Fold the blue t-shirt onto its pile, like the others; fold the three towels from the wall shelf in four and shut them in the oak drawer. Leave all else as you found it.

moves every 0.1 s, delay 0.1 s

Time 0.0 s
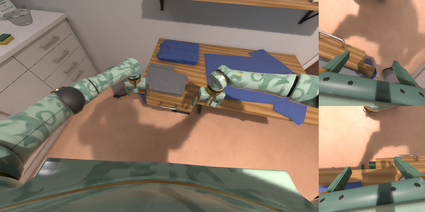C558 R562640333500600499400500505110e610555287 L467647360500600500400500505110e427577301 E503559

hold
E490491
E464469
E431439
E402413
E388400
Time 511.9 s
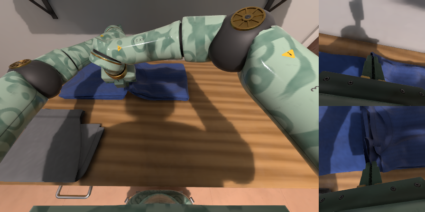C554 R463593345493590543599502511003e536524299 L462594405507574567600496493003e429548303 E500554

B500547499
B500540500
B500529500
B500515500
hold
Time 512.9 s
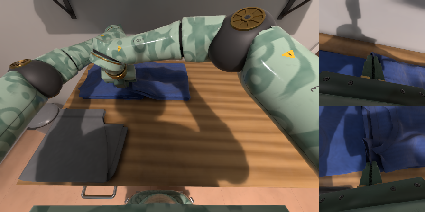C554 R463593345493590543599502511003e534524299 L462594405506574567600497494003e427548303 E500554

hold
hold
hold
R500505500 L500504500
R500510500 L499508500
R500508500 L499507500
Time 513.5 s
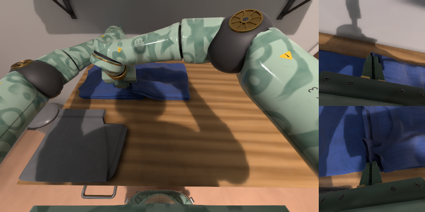C554 R463595345493590543599502511003e533525299 L462595405506574567600497494003e427548304 E500554

hold
hold
hold
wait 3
B500506500
B500517500
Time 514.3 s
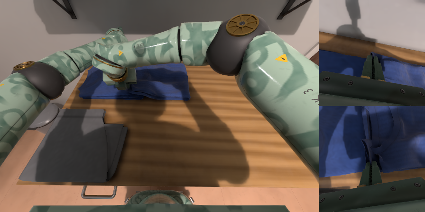C554 R463596345493590543599502511003e533526299 L462596405506574567600497494003e427549303 E500554

B500529500
B500540500
R498499499 B500548499
B501553499
B501556499
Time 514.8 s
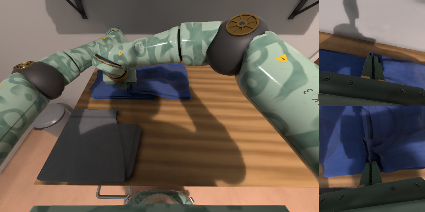C554 R463596345493590543599502511003e533526299 L462596405506574567600497494003e427549303 E500554

B500555499
B500552499
B500545500
B500536500
B500524500
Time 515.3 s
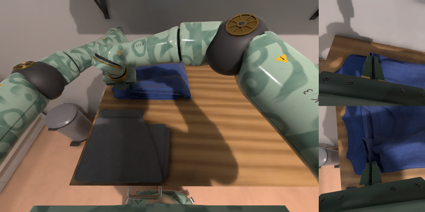C554 R463596345494590543599502511003e533526299 L462596405507574567600496494003e428549303 E500554

B500512500
hold
hold
hold
hold
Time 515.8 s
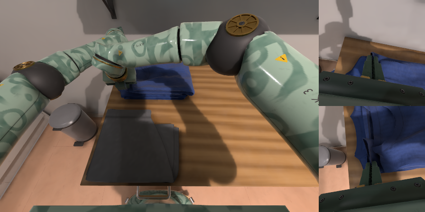C554 R463596345493590543599502511003e533526299 L462596405506574567600497494003e427549303 E500554

hold
hold
hold
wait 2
B500505500
B500516500
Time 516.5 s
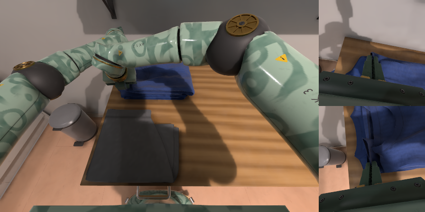C554 R463596345493590543599502511003e533526299 L462596405506574567600497494003e427549303 E500554

B500525500
B500523500
B499513500
hold
hold
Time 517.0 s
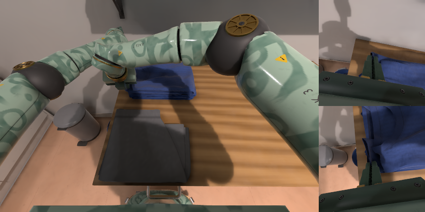C554 R463596345494590543599502511003e533526299 L462596405507574567600496494003e428549303 E500554

hold
hold
hold
hold
hold
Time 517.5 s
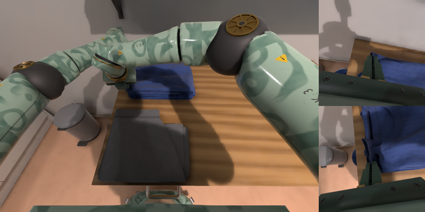C554 R463596345493590543599502511003e533526299 L462596405506574567600497494003e427549303 E500554

hold
R500505499 L499504499500500499500
R499511500500500499500 L498509499499500498500
R498514500 L497511500499501498500
R498512500501500499500 L498510500499501498500
R500507500501500499500 L499506499
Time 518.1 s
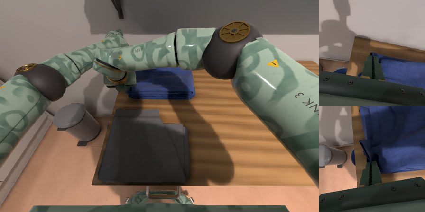C554 R463600345494590543599501511003e532529299 L461599405508574566600494493003e428551303 E500554

hold
hold
hold
hold
R498500500500500500510 L498501499499500500510
R497499500499500501521 L496499499499500500521
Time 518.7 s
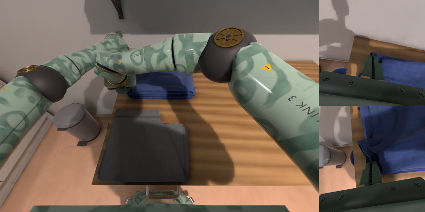C554 R462602345495590544599500511003e530530299 L461600406510574566600493493003e427552303 E500554

R495499499 L494499499
R495499499500500502500 L495499499
R496499499
R497500500 L496499500
R488500500500499502500 L486499500
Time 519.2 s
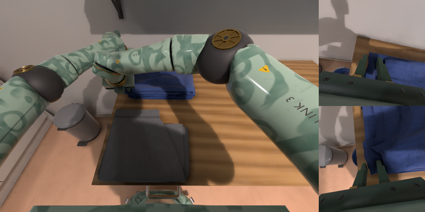C554 R460602345493590543599502511024e530531299 L459600405510575565600493493024e426551303 E500554

R479497499499498504500 L476499498
R484488495499498503500 L479494488
R496478491500497502503 L488488479500500500503
R502472489500497501500 L493485475
R506473489500497500500 L494487474500500500503
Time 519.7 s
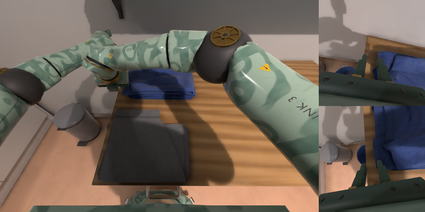C554 R455595343488590542599507515027e528530298 L450597400509575566600493493027e414551300 E500554

R516480487 L493490474499500500500
R528485484500498499500 L493491475
R534488482 L494491475e477492488
R535488482500499500503 L494491474
R535488482 L494492474499500500500
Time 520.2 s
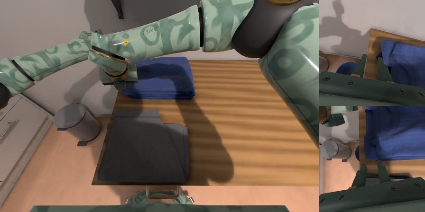C554 R467586335487590542598506518027e541518300 L446592386509575565600493494028e399548293 E500554

R535489481500499499500 L494492475499500500503
R535489482 L494492475
R535489482 L494492474499500500500
R535489482499499499500 L494492475
R535489482499499499503 L494491475
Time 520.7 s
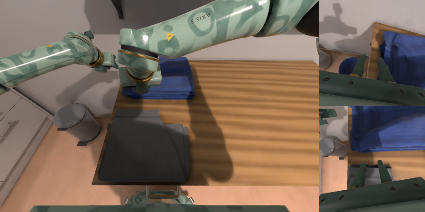C554 R485580325486590542598506520030e561510300 L442588372509576565600493494031e388546285 E500554

R535489481500499499500 L493491475499500500500
R535489482 L493491475499500500503
R537490489 L493490476498500501500
R540492497 L492488476497500501500
R541493500e540495483 L492487477496499501500
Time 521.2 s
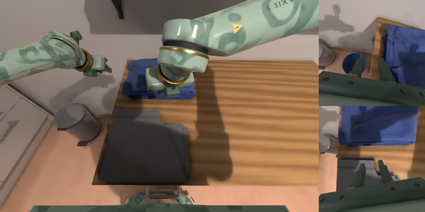C554 R505574317486590542597505522033e580504296 L438583359508577563600494494034e380543277 E500554

R541493500 L492487477496499501500
R540493500 L492487477496499502500
R540493500500500499503 L492486477496499502500
R541493500 L492487477496499501500
R541493500 L492487477497499501503
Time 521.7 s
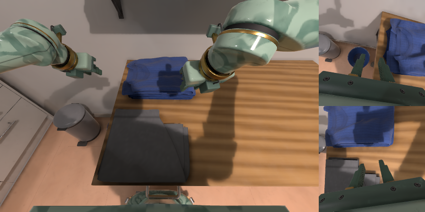C554 R527570317486590542597505522036e602504285 L434575346506581558600496496034e375538271 E500554

R540493500 L491487477497499501500
R540493500e531506469 L492487477496498501500
R540492500 L492487477496498502500
R540492500 L492487477496499502500
R540493500 L492487477496499501500
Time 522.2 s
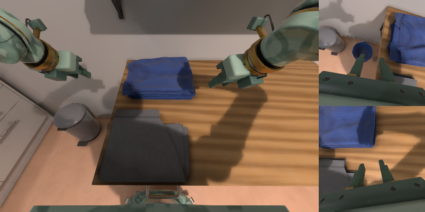C554 R549566318486590542597505522036e621509268 L429569334502584554600498499037e370534264 E500554

R540493500499501499503 L491487477496499501500
R541492500 L491486477496499501500
R538493500 L492487478497499501500
R523496500 L496492487498499501500
R508498500 L498498495
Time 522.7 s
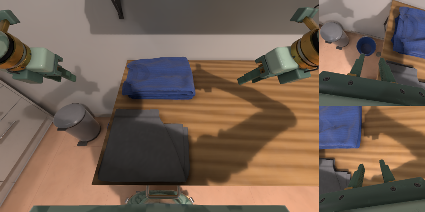C554 R569563318486590541598505522039e633518251 L425563322500587549600500501037e367531256 E500554

L499500500
hold
hold
hold
B500498500
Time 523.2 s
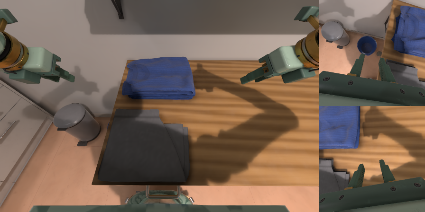C554 R570562318487590541598505521039e633519250 L425562322500588548600500501037e367531256 E500554

B499494500
B499487500
B499480500
B498473500
B497467500
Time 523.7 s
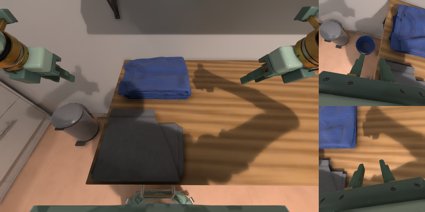C554 R570562318487590541598504521039e632519250 L425562322500588548600500501037e366531256 E500554

B497462501
B496456501
B496452500
B496448500
B495445500
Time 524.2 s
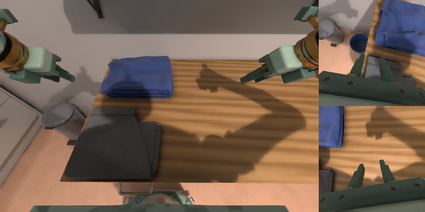C554 R570562318487590541598504521039e631519250 L425562322500588548600500501037e364531256 E500554

B495442500
B495440500
B495439501
B495438501
B495439500
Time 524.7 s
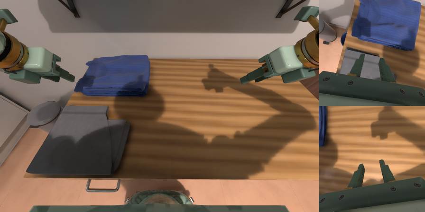C554 R570563318487590541598504521039e630519250 L425562322500588548600500501037e364531256 E500554

B495440500
B495442500
B495445501
B496449501
B496453500
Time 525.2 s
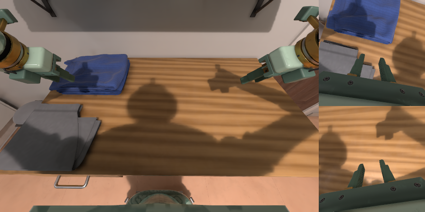C554 R570563318487590541598505521039e630519250 L425562322499588548600500501037e364531256 E500554

B497458500
B497464500
B497469500
B498475500
B499482500
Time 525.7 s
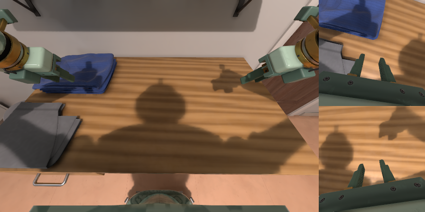C554 R570563318487590541598505521039e632519250 L425562322500588548600500501037e366531256 E500554

B499489500
hold
hold
hold
hold
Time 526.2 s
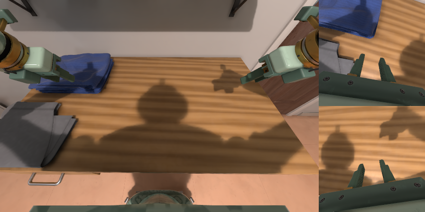C554 R570562318487590541598504521039e634519250 L425562322500588548600500501037e367531256 E500554

hold
hold
hold
R500499499 L500499499
R500496499 L500496499
R500492499e500498500 L500492499e501496499
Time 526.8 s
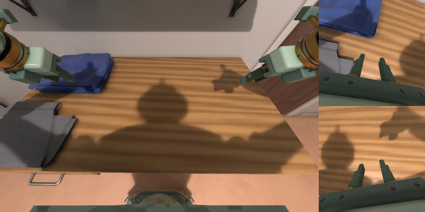C554 R570562318487590541598504521039e633519250 L425562322500588548600500501037e367531256 E500554

R500489499e500495500 L500489499e501492499
R500486499e499490499 L500486499e501488497
R500484499e499487498 L500483499e502486498
R500480499501500500500e499484498 L500480499501500500500e502484498
R500477499e499484498 L500478499e502484498
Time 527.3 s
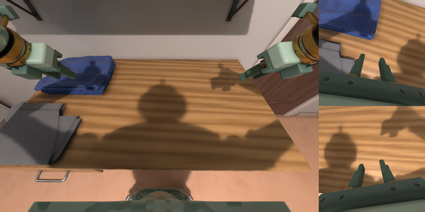C554 R570562321487590541598504521039e633522253 L425561325500588548600500501037e368533259 E500554

R500476499e498483499 L500476500e503482499
R500478500e498481498 L500478499e503481498
R500479500e498480498 L500479499e502481497
R500480499e498481498 L500480499e502481497
R500479499e498481498 L500479500e502480497
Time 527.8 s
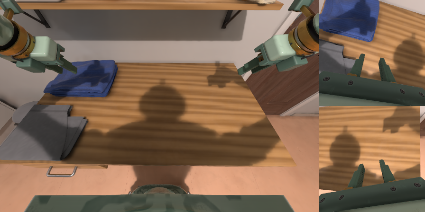C554 R570560327487590542598504521039e632523258 L425560330500587549600500501037e369534263 E500554

R500479499e498479497 L500479500e503480498
R500479499e498480498 L500479499e502480497
R500479500e498480498 L500479499e502479497
R500480500e498480498 L500479500e502480498
R501483500e499483498 L500483500e502484499
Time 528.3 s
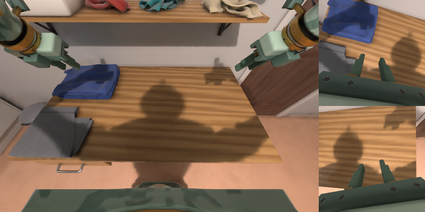C554 R570561332487590542598504521039e631524262 L425561335500587549600500501037e370534266 E500554

R500483500e499484498 L500483500e502485498
R500479499e498481499 L500480500e502481498
R500478499e498480498 L500479499e502479497
R500478499e498480498 L501478499e502479498
R500481500e498481499 L501480500e502481498
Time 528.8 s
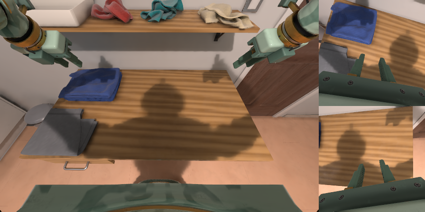C554 R570561336487590542598504521039e630524265 L425561340500587549600500501037e371535270 E500554

R500480500e498481499 L500480500e502481498
R500477500e498479499 L500478499e502479498
R500478499e498479499 L500478499e502480498
R500479499e498479499 L500478500e502479498
R500479500e498479499 L500479500e502479498
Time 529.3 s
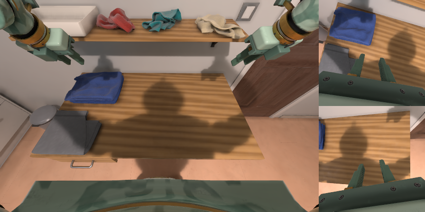C554 R570561340487590542598504521039e629525268 L425561344500587549600500501037e372536272 E500554

R500478500e498479499 L500478500e502478498
R500477500e498479499 L500478499e502478498
R500477500e498478499 L500477499e502478499
R500480500e499481499 L500480500e502481499
R500481499e499482499 L500481500e502481499
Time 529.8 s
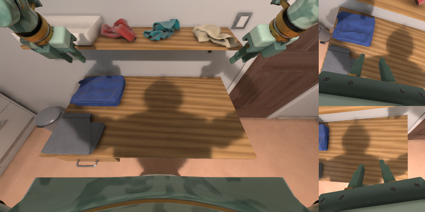C554 R570561343487590542598504521039e628525270 L425561347500587549600500501037e373536274 E500554

R500478500e499479500 L500478500e502479499
R500476500e498478500 L500476500e502478499
R500477499e498479500 L500476499e502478499
R500478499e499479500 L500477499e501478499
R500477500e499479500 L500478500e501478500
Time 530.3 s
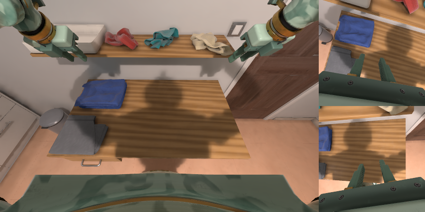C554 R570562345487590542598504521039e628527272 L425562349500587549600500501037e374537276 E500554

R500478500499500500500e499480500 L500479500e501479500
R500482500e499483500 L500482500e502483500
R500483500e500484500 L500483500e501484500
R500479500e500482500 L500480500e501480500
R500477499e499480500 L500477499499500500500e501478500
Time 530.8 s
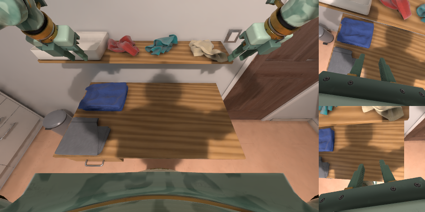C554 R570562347487590541598504521039e627528274 L425562351500587549600500501037e375538277 E500554

R500481499e500483500 L500480499e501481500
R500482500e500483500 L500482500e501482499
R500484500e500483499 L500484500e500482498
R500487500e500487500 L500487500e500486499
R500490499e500492500 L500490499e500491499
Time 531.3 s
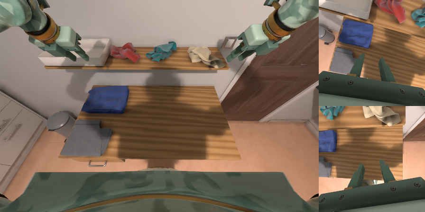C554 R570564348487590541598504521039e627529275 L425564352500588548600500501037e375538278 E500554

R500493499 L500492499
R500497500
R500497500
hold
R500499499 L500499500
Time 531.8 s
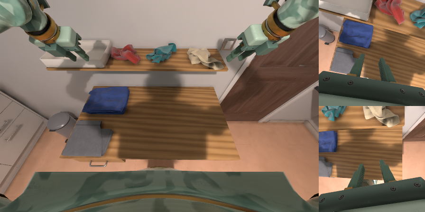C554 R570564348487590541598504521039e627529275 L425564352500588548600500501037e375538278 E500554

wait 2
E500488
E500464
E500439
E500428
E500440
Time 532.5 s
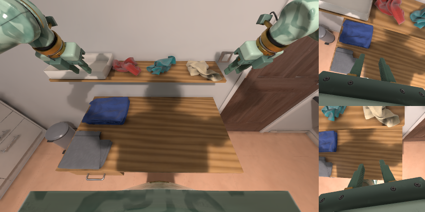C547 R570566347487590541598504521039e627531273 L425566351500588548600500501037e375540277 E500547

hold
hold
hold
hold
hold
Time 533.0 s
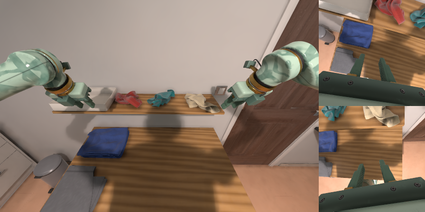C535 R570570345487590541598504521039e627535271 L425570348500588548600500501037e375544275 E500535

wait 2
B500498500
B502492500
B503483500
B505474500
B506466500
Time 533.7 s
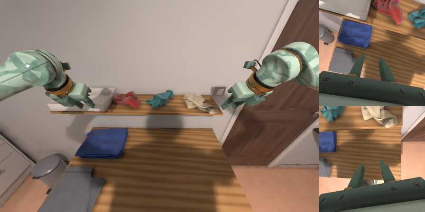C535 R570570345487590541598504521039e627535271 L425570349500588548600499501037e375544275 E500535

B508459500
B509453500
B510448499
B510445499
B511443500
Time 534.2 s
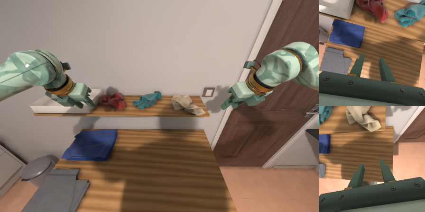C535 R570570345487590541598504521039e624535271 L425570348500588548600500501037e373544274 E500535

B511443500
B510444500
B510447500
B509451500
B508456499
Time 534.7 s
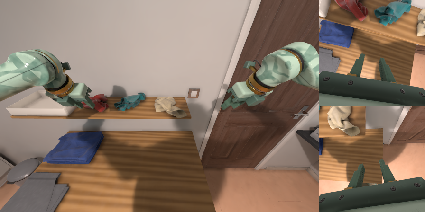C535 R570570345487590541598505521039e624535271 L425570348499588548600500501037e372544274 E500535

B507463500
B506470500
B504478500
B503487500
hold
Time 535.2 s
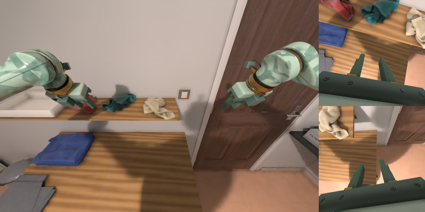C535 R570570345487590541598505522039e625535271 L425570348499588548600500501037e374544275 E500535

hold
hold
hold
hold
hold
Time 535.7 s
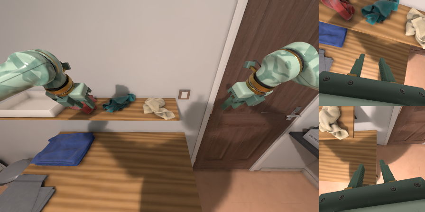C535 R570570345487590541598504521039e627535271 L425570349500588548600500501037e376544275 E500535

R500502500 L500502500
R499508500e500513502 L499508500e500510501
R499515499e500523502 L499515499e500519501
R500521500e500529502 L500522500e500525501
R501526500e500531502 L500526500e500527501
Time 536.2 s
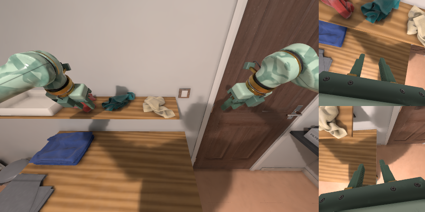C535 R570571344487590541598504522039e627536272 L425571348500588548600500501037e375544275 E500535

R500527500e500530502 L500526500e500527501
R500521500e500524502 L500521500e500522501
R500516499e500519502 L500517499e500518501
R500515499e500518501 L500516499e499517501
R500519500e500522502 L500519499e500520502
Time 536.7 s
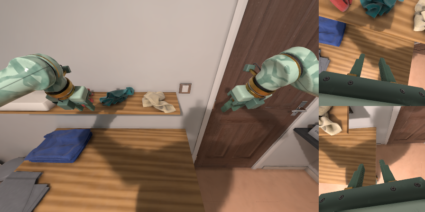C535 R570572343487590541598504521039e627540271 L425572347500588548600500501037e375546274 E500535

R500522500e500526502 L500522500e500524502
R500520500e500524502 L500519500e500522502
R500518499e500521502 L500517500e500519502
R500517499e500522502 L500517499e499519502
R500514499e500522503 L500514499e500519503
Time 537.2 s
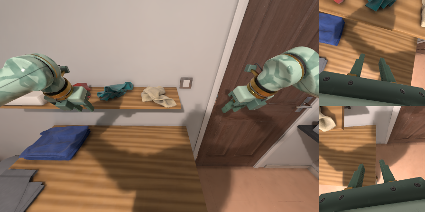C535 R570572342487590541598504521039e627541271 L425572346500588548600500501037e375546273 E500535

R500508499e500516503 L500508499e500514502
R500502499 L501502499
hold
hold
hold
